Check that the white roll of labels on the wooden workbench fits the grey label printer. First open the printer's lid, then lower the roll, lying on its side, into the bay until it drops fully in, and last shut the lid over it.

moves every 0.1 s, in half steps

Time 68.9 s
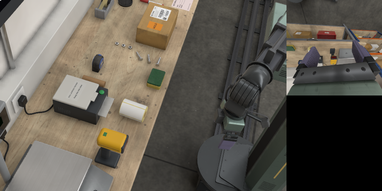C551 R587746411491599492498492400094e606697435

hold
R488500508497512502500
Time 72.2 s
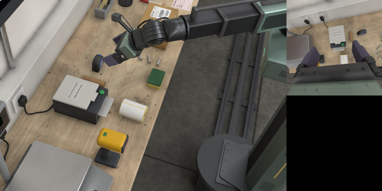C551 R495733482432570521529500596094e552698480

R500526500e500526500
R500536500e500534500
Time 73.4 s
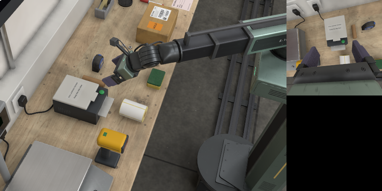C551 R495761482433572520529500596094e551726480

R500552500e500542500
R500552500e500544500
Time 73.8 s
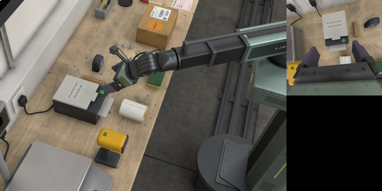C551 R495771482433572520529500596094e551736480

R500554500e497544499
R500552500e500544500
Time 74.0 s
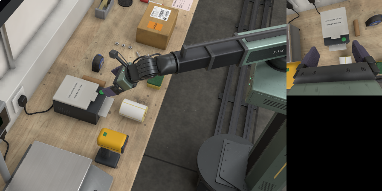C551 R495776482434572520529500596094e551741480

R500552500e500544500
R500552500e499542498
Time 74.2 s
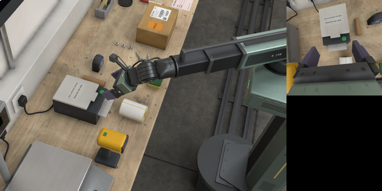C551 R495781482433572520529500596094e551746480

R500552500e500544500
R500552500e500544500
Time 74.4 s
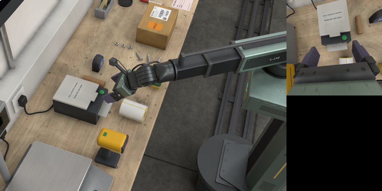C551 R495784482433572520529500596094e551751480

R500552500e500544500
R500552500e500544500
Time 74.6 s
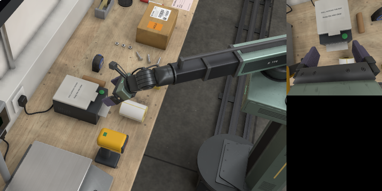C551 R495791482433572520529500596094e551756480

R500550500e500542500
R500544500e502544499
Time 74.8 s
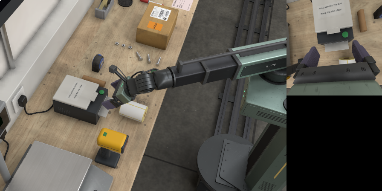C551 R495796482433572520529500596094e551761480

R500534500e503538498
R502522499e502524499
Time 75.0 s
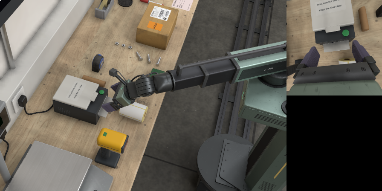C551 R495800482432571521529500596094e552765480

R502512499e500510500
R500504500
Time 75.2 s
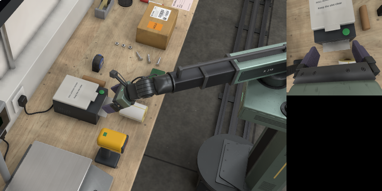C551 R495801482432570521529500596094e552767480

hold
hold
hold
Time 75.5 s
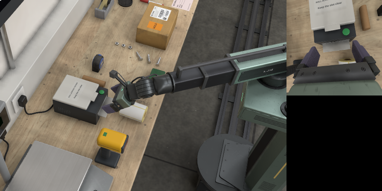C551 R495801482432570521529500596094e552767480

hold
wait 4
R477494508501500504464
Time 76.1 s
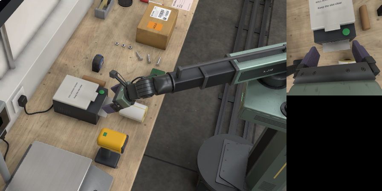C551 R494801482432570521529500596094e552767480

R453490516503500508500
R441492520
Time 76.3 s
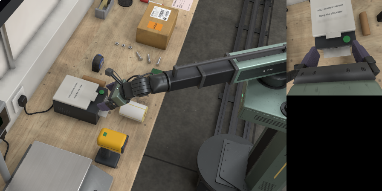C551 R488800484430568521529500596094e548767481

R441496520
R452500515
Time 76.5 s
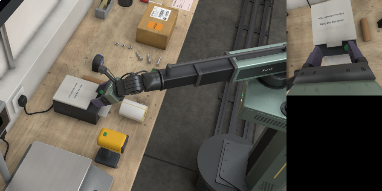C551 R483800485430568521529500596074e542766483

R464504511499500498500
R477506508498500497500
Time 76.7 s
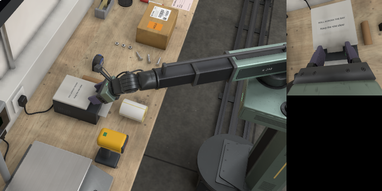C551 R479800487431569521529500596058e537766484

R484508505499500496500
R492504503
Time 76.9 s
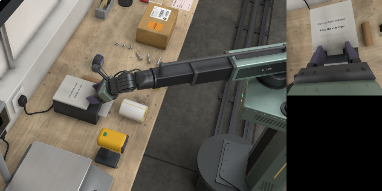C551 R477801487432570521529500596058e535767484

R497502499499500498500
R500500500499500498474
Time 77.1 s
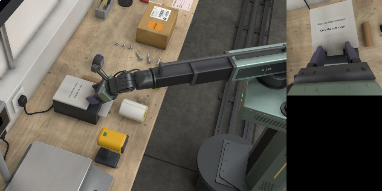C551 R477801487432570521529500596058e534767484

hold
hold
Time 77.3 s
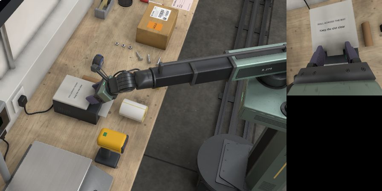C551 R477801487432571521529500596058e534767484

hold
hold
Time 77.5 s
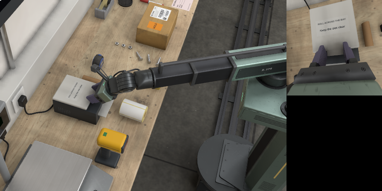C551 R477801487432571521529500596048e534767484

hold
hold
hold
